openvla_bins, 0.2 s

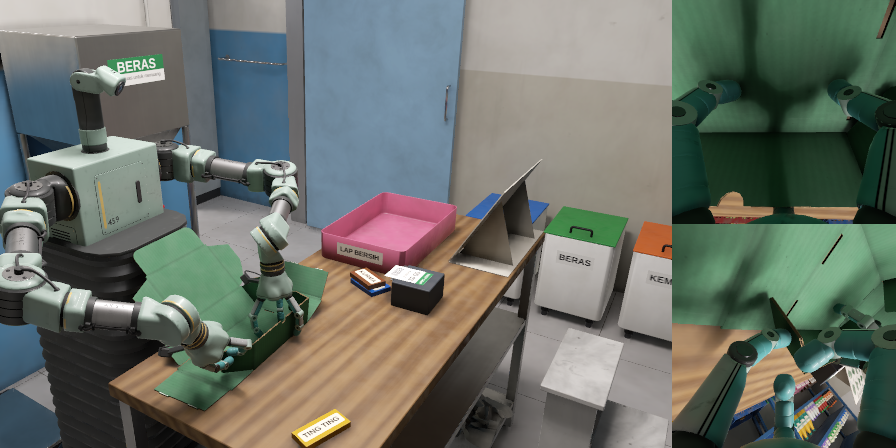R -236 297 1282, 28 49 82, 34 -85 39, 10, tips 0 -1 147, 16 9 108, -16 10 108. L -144 257 1469, 6 94 33, -1 -33 94, 88, tips 0 53 147, 45 -26 147, -45 -27 147. Base. Camera 1664, 1 -93 -38

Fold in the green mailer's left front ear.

131 115 149 126 142 136 16 128 128 128 128 128 128 128 128 128 128 128 128 128 128 128 155 128 128 128 128 128 128 128 128 128 128 128 128
